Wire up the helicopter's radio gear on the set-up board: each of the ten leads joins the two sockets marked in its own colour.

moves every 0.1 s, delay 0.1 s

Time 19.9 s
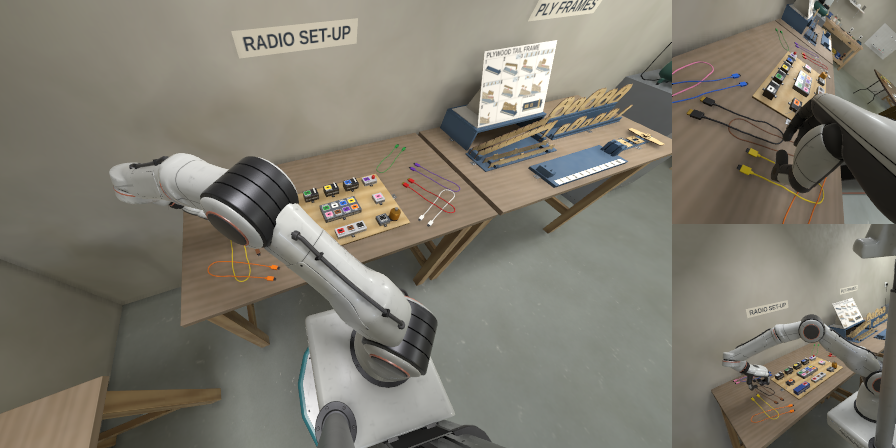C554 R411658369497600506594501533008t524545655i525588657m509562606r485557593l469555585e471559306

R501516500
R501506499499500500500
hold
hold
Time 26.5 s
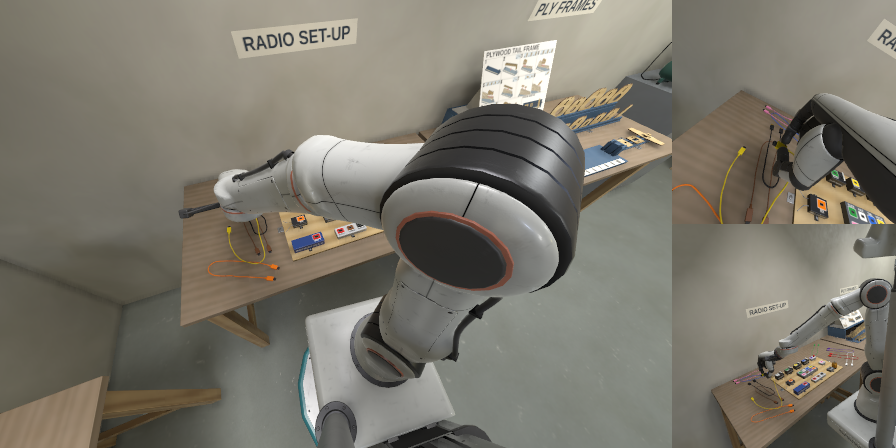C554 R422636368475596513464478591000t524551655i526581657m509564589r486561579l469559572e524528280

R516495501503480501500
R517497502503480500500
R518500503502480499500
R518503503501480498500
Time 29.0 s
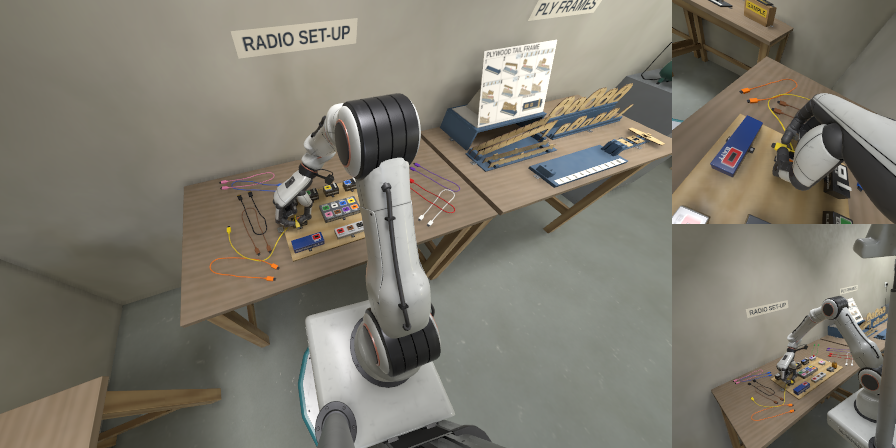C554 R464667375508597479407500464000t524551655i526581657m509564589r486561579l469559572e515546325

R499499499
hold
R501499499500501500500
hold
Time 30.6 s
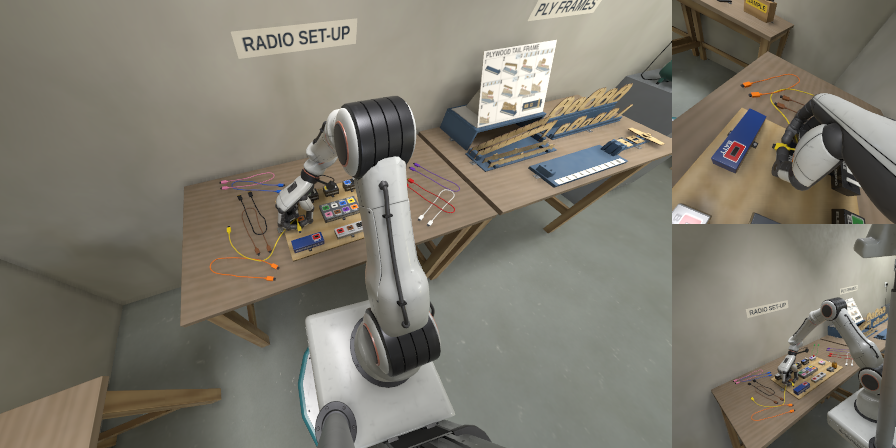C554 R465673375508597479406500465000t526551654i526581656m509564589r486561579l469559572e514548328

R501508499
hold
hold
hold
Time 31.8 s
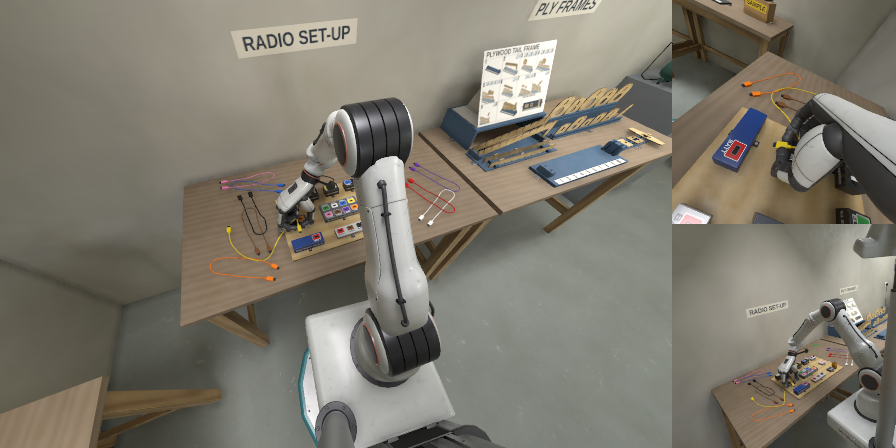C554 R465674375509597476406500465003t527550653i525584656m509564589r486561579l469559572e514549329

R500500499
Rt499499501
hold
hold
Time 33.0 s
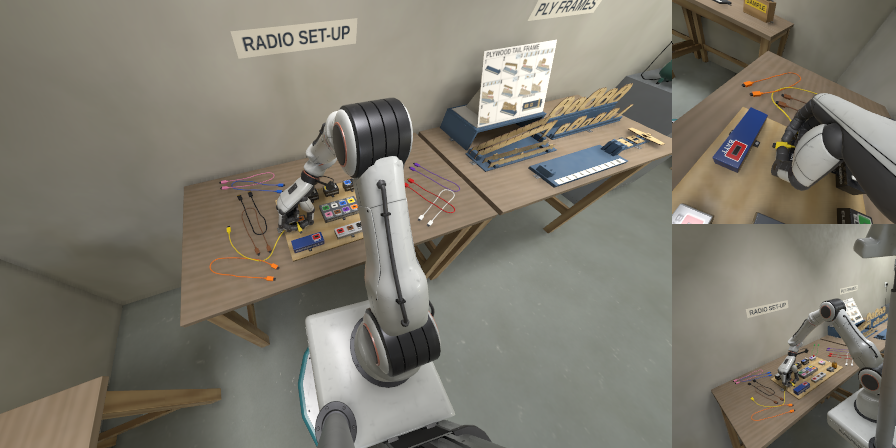C554 R465674374509597476406501465000t527552654i528581657m509561599r486557589l470556580e514549329

R501491498i503479487m500500496r500501496
R502485496t501521489i502480487m500500496r500501496l500501497
R503478496t501516492i502484490m500500496r500501496l500501497
R503472500501500501500t500512495i502488494m500500496r500501496l500501497
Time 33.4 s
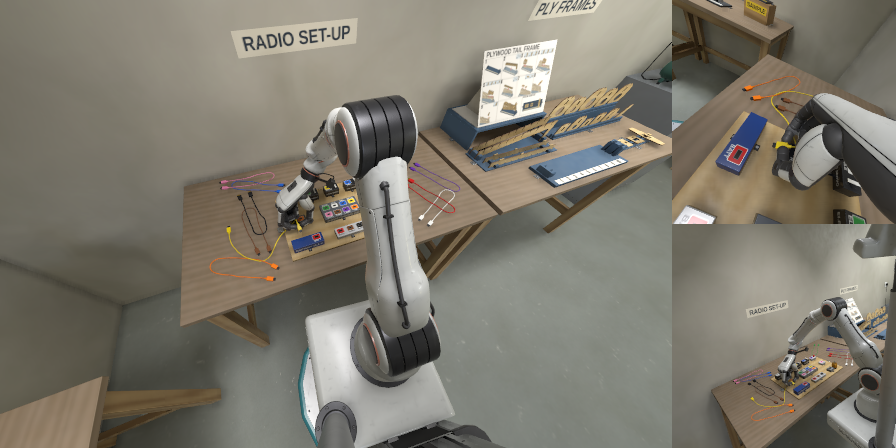C554 R465670373509597476406500465000t526552654i526581657m509561594r486558584l470557576e515547327

R508467510506500503500t500509496i502490495m500501496r499501496l500501497
R515465522515500506500t500512494i502488493r499501497l500501497
R522469532521501508500t501512495i502488494m500502498r499502498
R525481537523501509500t501511495i502489494l500501499
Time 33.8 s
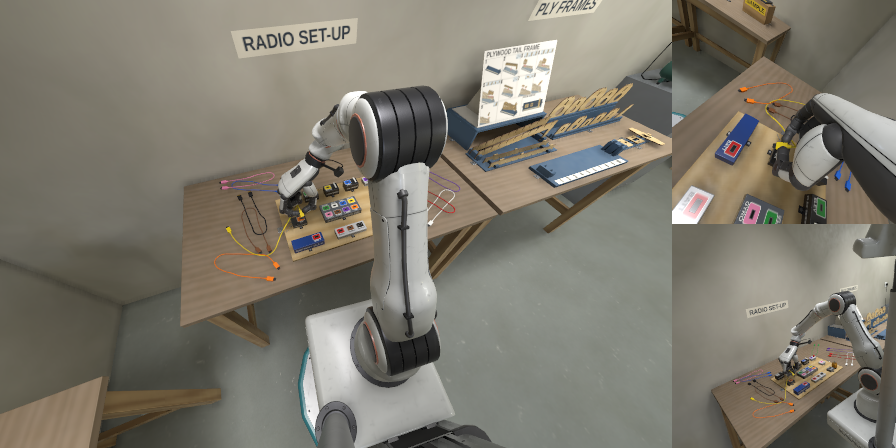C554 R471654384501600496406500466000t525552654i526581657m509563589r486559579l469559572e521539316

R525491539523500509500t502513494i503487493r500502499
R523497537522500509500t502516492i503485491
R522500535521501508500t502518491i504483490r500501500
R521503532520501507500t502520489i504481488
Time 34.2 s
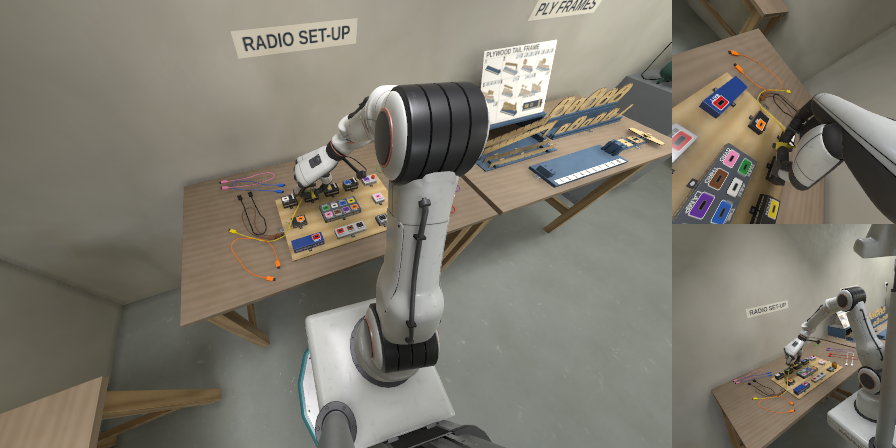C554 R479652400488596525406498466000t525552654i526581657m509564589r486561579l469560572e526537312

R520505531519500507500t502522488i502478486
R518506530518500506500
R517508528517501506500i505479487
R515509524516501506500t503522488
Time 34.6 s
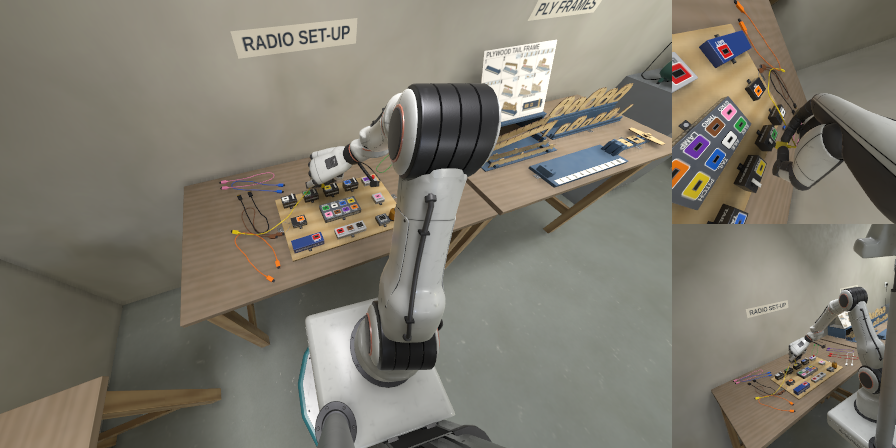C554 R486653416479584551406497466000t525552654i527581657m509564589r486561579l469560572e530537314

R512511518512501505500
R508512513508500503500t503520489i504480488
R504510507504500501500t503521489
Rt502517491i503483490m500501499r500501499
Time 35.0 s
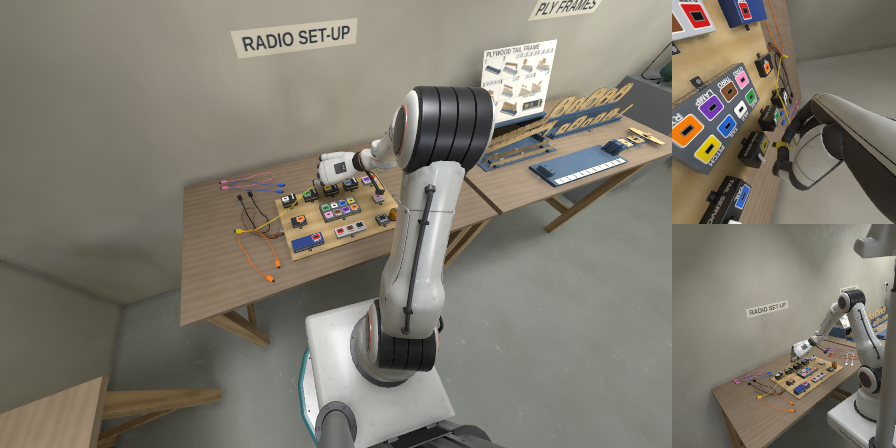C554 R491658424474573563406496466000t525552654i527581657m509564589r486561579l469560572e534541321

Rt501513494i501487493m500501498r499502498l500501499
R500499498t501509496i502490495l500500499
Rm500499500r499500500
R500502498502502503500m500500501r500499501l501499501
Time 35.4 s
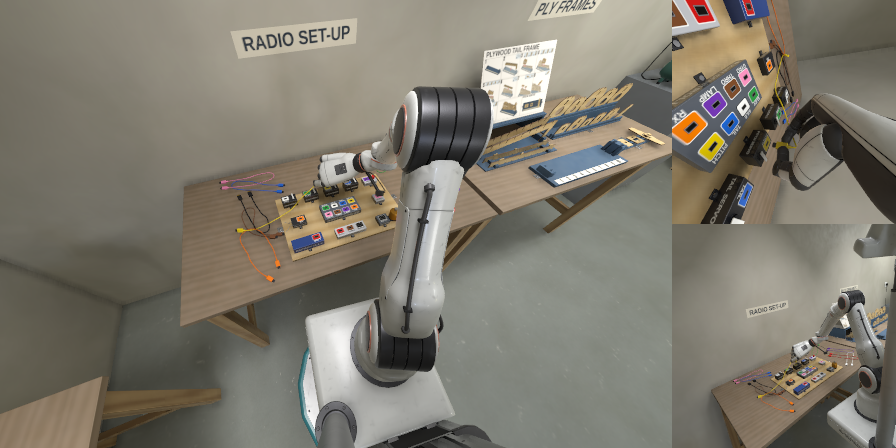C554 R491659424474573563406496466000t525552654i526581657m509565587r485562578l468560571e534541321

R499507498505505509500
R500509498506506510500t501512495i502488494m500500501
R501507498
R501504499t501514494i503486493
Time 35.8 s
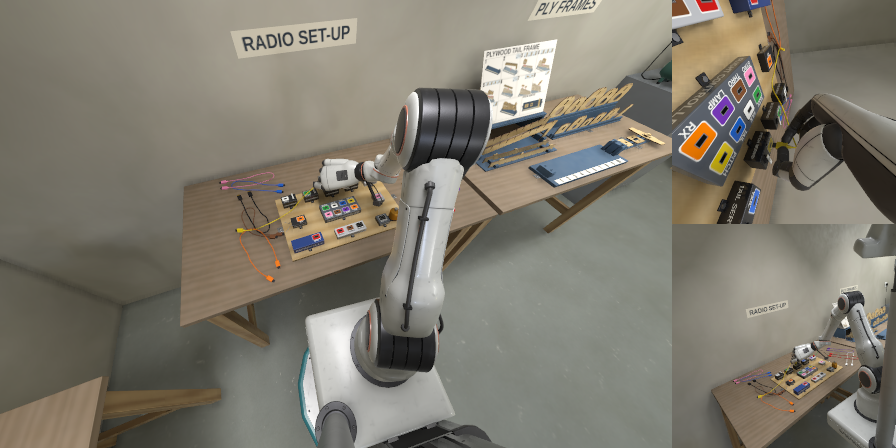C554 R491661424472566569405488472000t525552654i526581657m509564588r485561579l468560572e535543323

R501503499
R500502499t501511495i502489494
R500502499t501512495i502488494
Rt502514494i503485492
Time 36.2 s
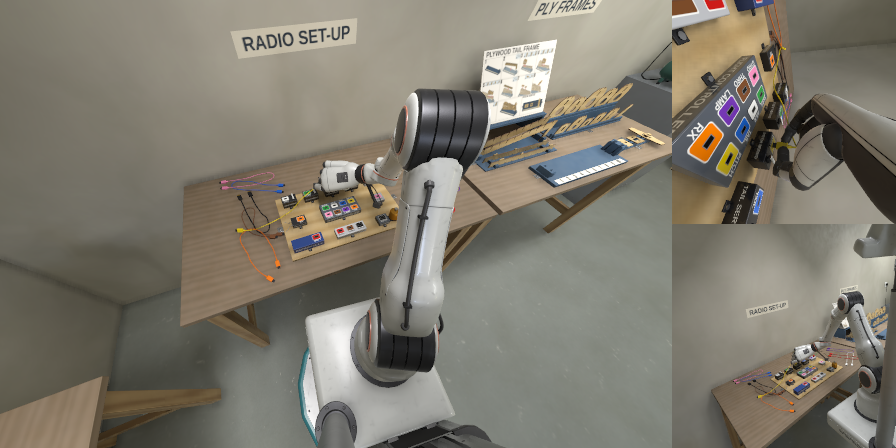C554 R491662425471566570405489472000t524552654i526581657m509564589r485561579l468560572e535543324

Rt502516492i503483491
Rt503519491i503481489
R500502499500501501500t503522489i503478487
R500501499499504500500t504523488i505477486
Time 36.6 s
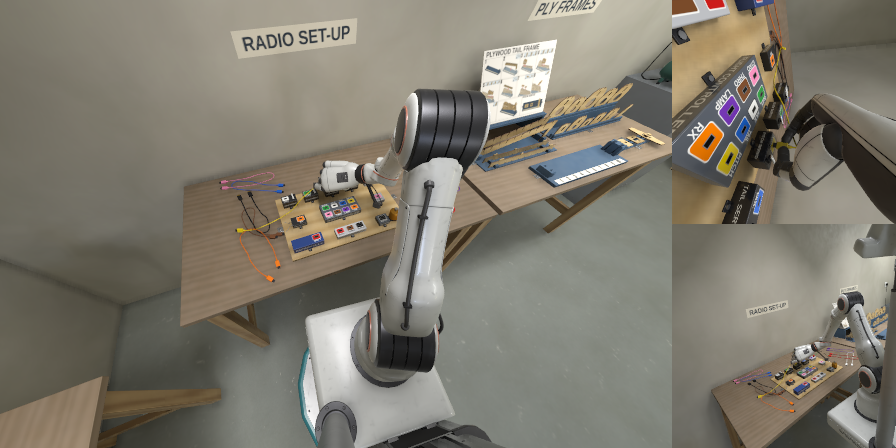C554 R491662425472566570405488472000t524552654i526581657m509564589r485561579l468560572e535543324

R500501499498506499500
R499502499497505499500
R500502499497501500500
R501503499499495503500
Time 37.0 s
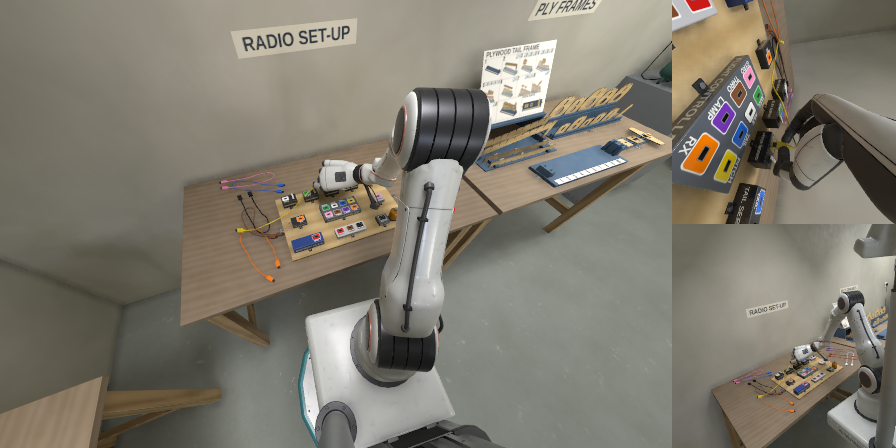C554 R491662425476568569403488478000t524553654i526581657m509564589r485561579l468560572e534542323

R502503498502492505500
R501504497505491502500
R500504498505493497500
R499504499501497494500
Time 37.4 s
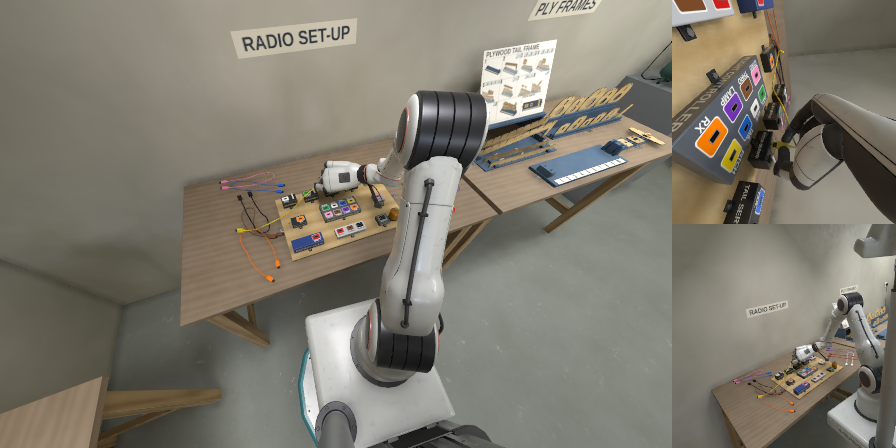C554 R491662425467564569407488467000t524553654i526581657m509564589r485561579l468560572e536545326

R498504499498502495500
R499505499497506500500
R500506499498506503500
R501507499
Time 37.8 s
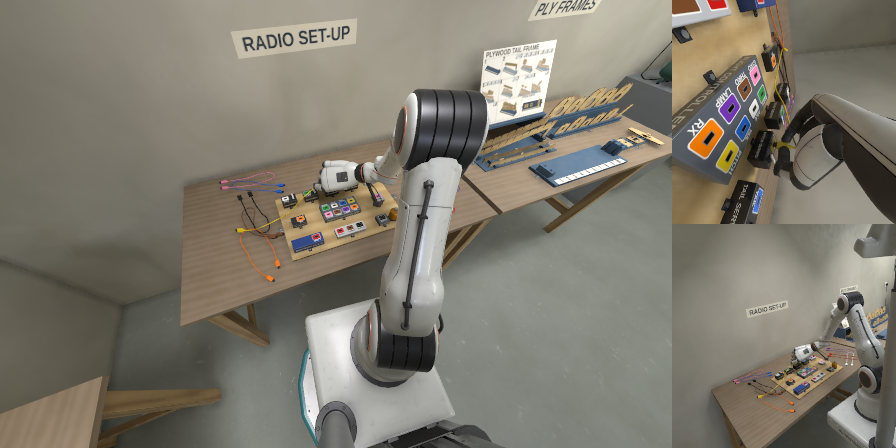C554 R491663425472567569405489472000t523553654i526581657m509564589r485561579l468560572e535543324

R501507499500500501500
hold
hold
R500507498
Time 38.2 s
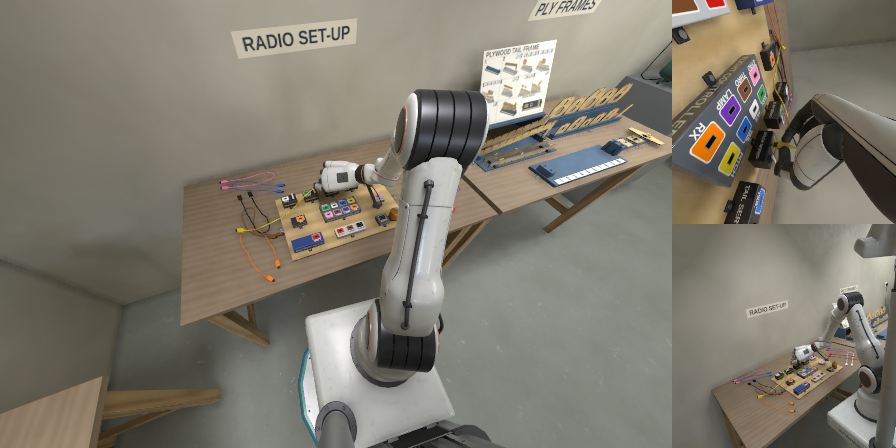C554 R491663425472566570405488472000t523553653i526581657m509564589r485561579l468560572e535544325

hold
hold
hold
hold
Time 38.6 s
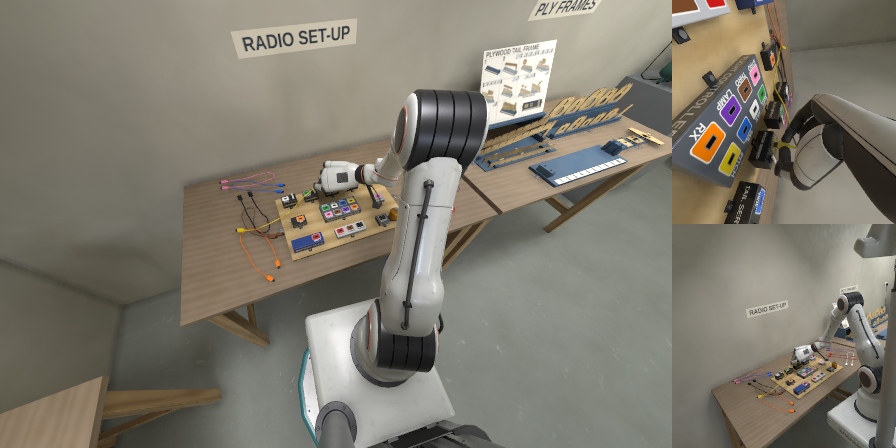C554 R491663425472566570405488473000t522553654i526581657m509564589r485561579l468560572e535544325

hold
hold
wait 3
R501502498
R501498499
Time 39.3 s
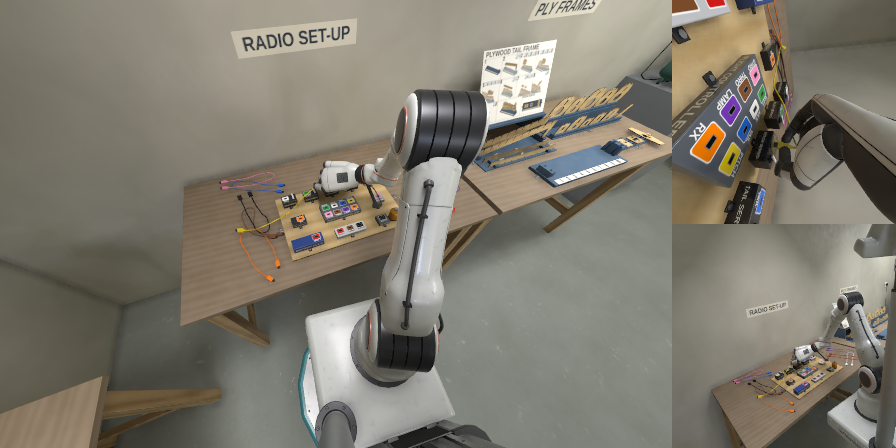C554 R491663425472566570405488473000t522553654i526581657m509564589r485561579l468560572e535544325

R500496499
R500495499
R500495498t504519490i504480488
R501497497501499500500t503515493i503484491m500501498r500501498l500501499
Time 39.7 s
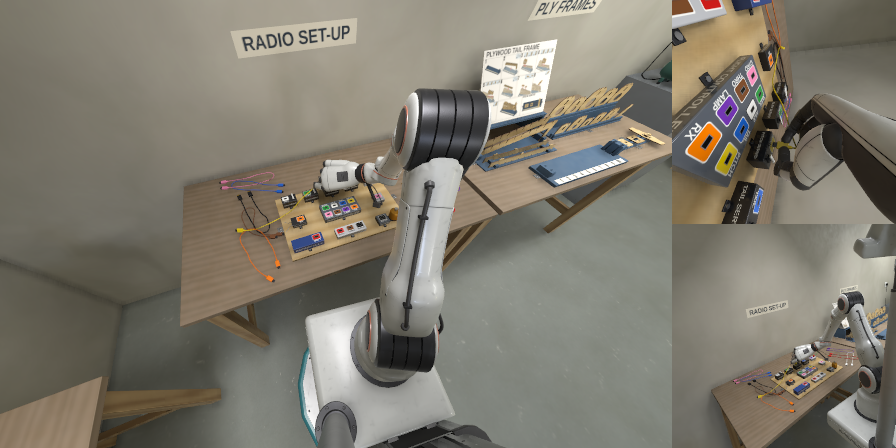C554 R491662425472566569405488473000t523553654i526581657m509564589r485561579l468560572e535543324

R501499497t503510495i502488494
R500501499m500500499r500501499
R500503499m500499501r500500501l501499501
R500504499
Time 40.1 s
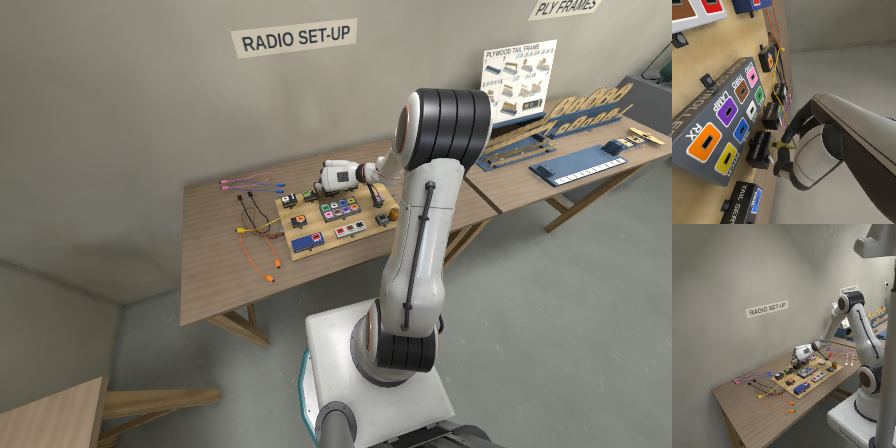C554 R491662424471566569405488472000t524552654i526581657m509565587r486562578l468560571e535543324

hold
Rt502512495m500500501
Rt502515494i502485492
Rt503517492i503483490
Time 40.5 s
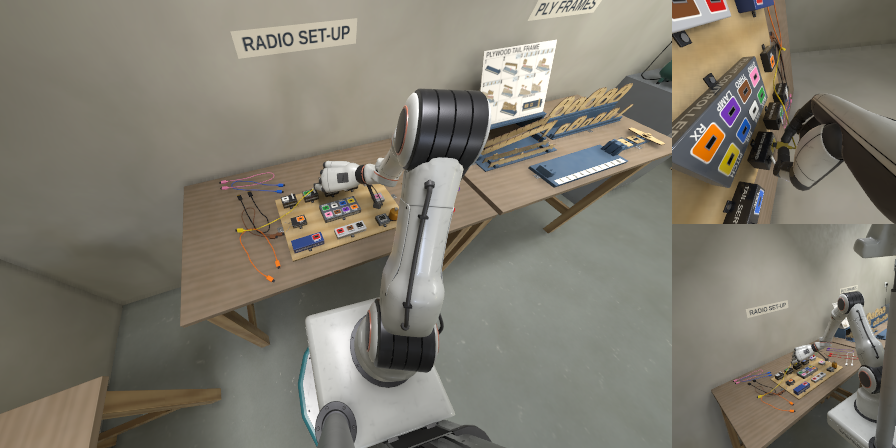C554 R491662424471566569405488472000t523552654i526581657m509564588r486562579l468559572e535543324

Rt504520490i504480488
R500499499t505522488i505478486
R500497499t505523488i504477486
R500495499t504522489i503479487
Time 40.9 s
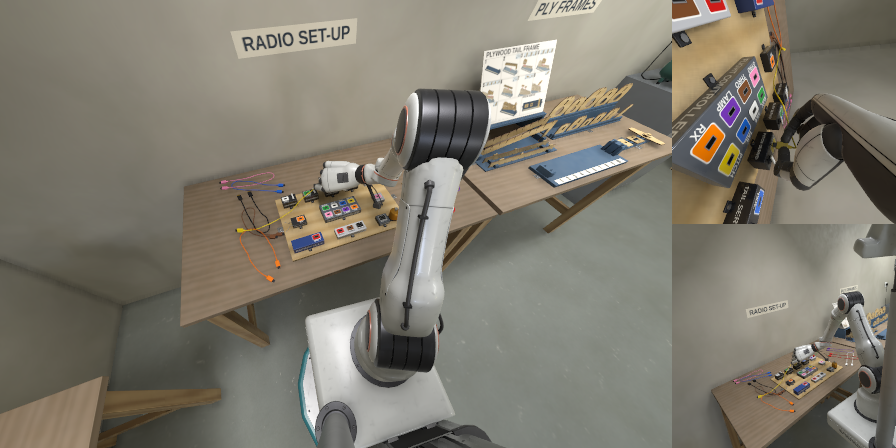C554 R491662424471566569405488472000t523553654i527581657m509564589r486562579l468559572e535543324

R501494499t503517491i503485492m500501499r500500499l501501499
R501496499t502514492i501491496m500501498r499501498l500501499
Rt501512493i500493497
Rm500499500r499500500l501500500
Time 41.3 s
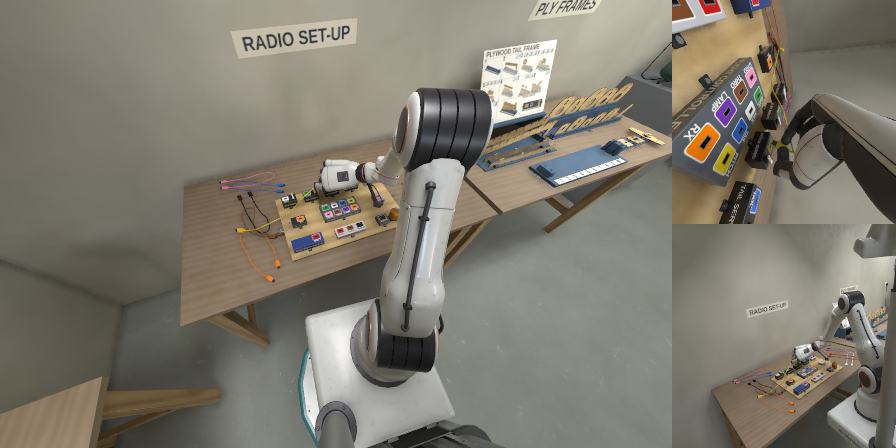C554 R491661424471566569405488472000t524552656i526578655m509565587r485562578l468560571e535542323

Rm500499501r500499501l501499501
R500499499502500499500
R499500498511501496500
R498501496520502492500
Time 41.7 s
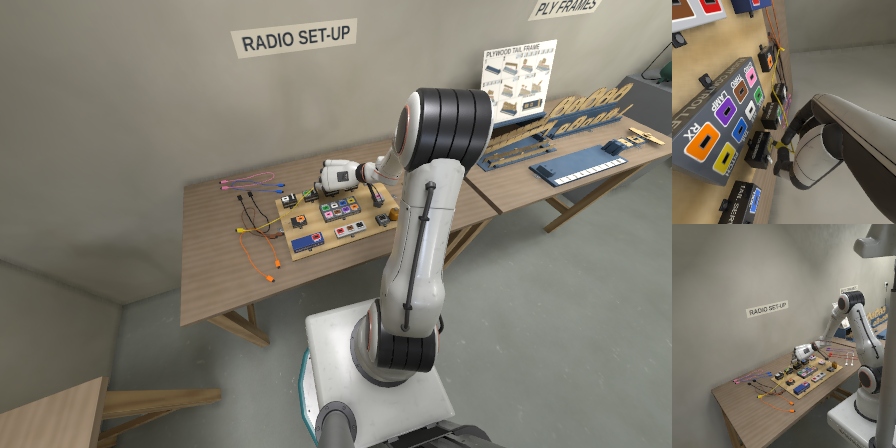C554 R491661424472564572405490471000t524553656i526578655m509564588r485561579l468560572e535542322

R499502494523502489500t502514491i501491496m500500501
R500502496515501492500t503517490i502489495
R501503498506500497500t503519488i503487493
R500503499t503516490i502490495
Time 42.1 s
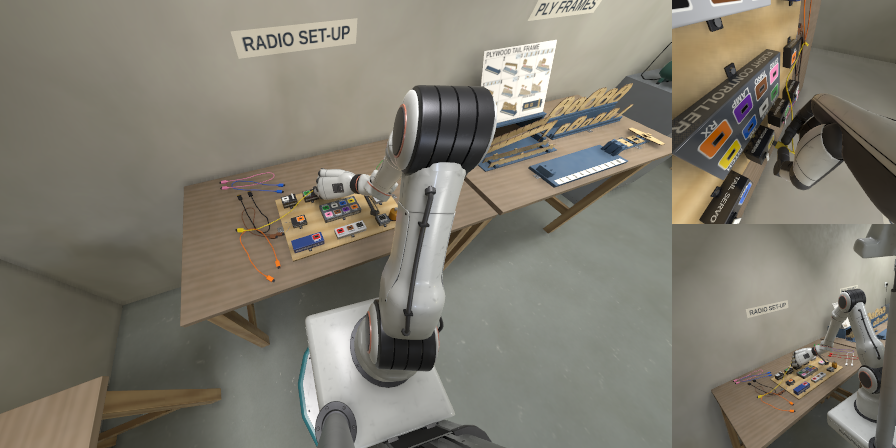C554 R491661424480547586404509474000t524553656i526578656m509564588r485561579l468560572e533540319

R500504499t502512492i501493497m500500499
R500503499
Rt502515491i501491496m500501500
Rt503517490i502489495m500500501
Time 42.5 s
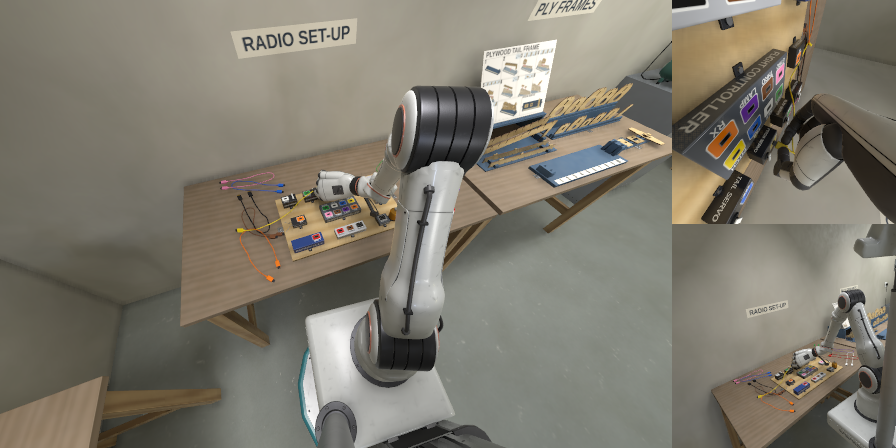C554 R491662424480545587404509473000t523552655i527578655m509564588r485561579l468560572e533540320

Rt503520488i502487494
Ri503486493
R500499499t504519488i503487494
R501496499t503517490i501490496
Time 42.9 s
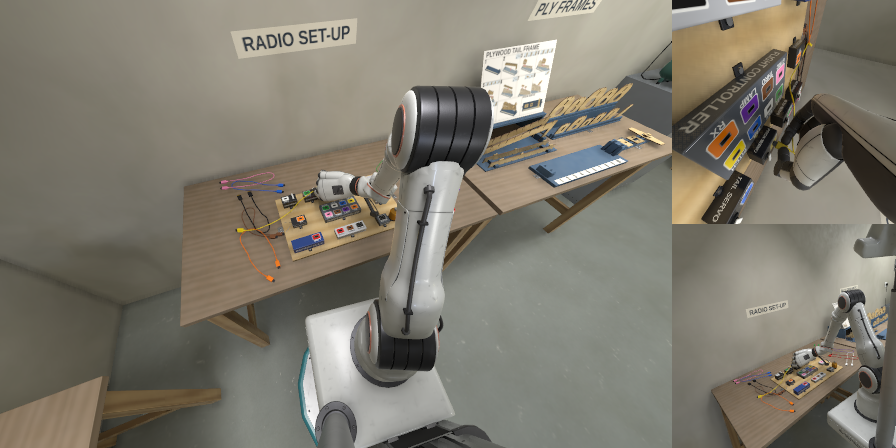C554 R491662424480546587404509473000t523552655i528578656m509564589r485561579l468560572e533540320

R501493499t502514491i499492497
R500488499t502510493i499497499m500501499r500501499
R500480499t502506496i500499500
R500473499
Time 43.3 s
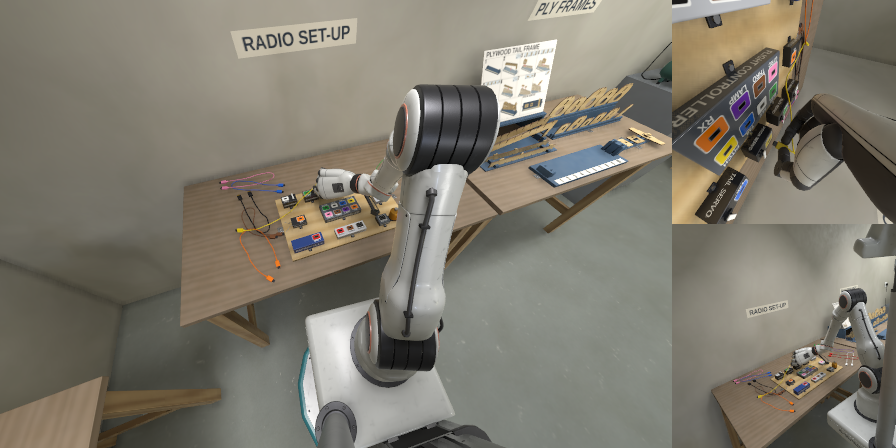C554 R491658424480546587404509473000t523552655i526579656m509565588r485562578l468560572e533539318

R501480500m500499500r500500501
R501492500m500499501l501500501
Rt502505497
R500499499m500500502r500499501
